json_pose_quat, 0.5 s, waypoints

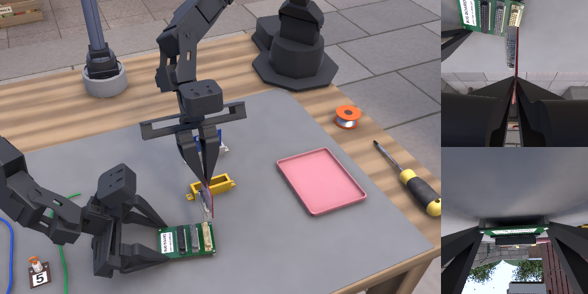R 490 40 17, 12 81 -57, -99 15 0, 59. L 485 116 131, 59 2 -80, -2 100 1, 0. Camera 887 15 583, -70 22 -68, 29 96 0
{"right": {"position": [0.490, 0.040, 0.017], "rotation": [0.351, -0.577, 0.673, 0.302], "gripper": 0.059}, "left": {"position": [0.485, 0.116, 0.131], "rotation": [0.312, -0.007, 0.950, 0.009], "gripper": 0.000}}

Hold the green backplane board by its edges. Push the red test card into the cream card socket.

{"right": {"gripper": 0.049}, "left": {"position": [0.497, 0.113, 0.110], "rotation": [0.309, 0.072, 0.948, -0.015]}}
